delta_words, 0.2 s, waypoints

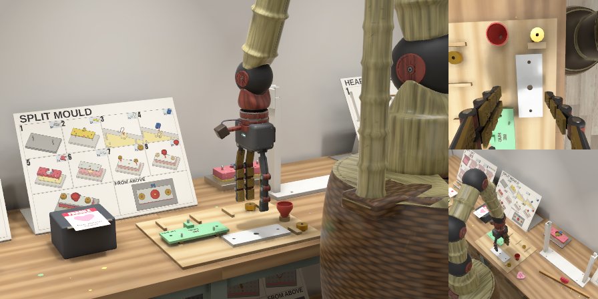R 62 506 1439, 0 100 0, 46 0 -89, 72. Camera 604, 0 26 96, 100 1 0

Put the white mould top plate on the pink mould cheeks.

R right 4 down 21 near 13 tipaway 0
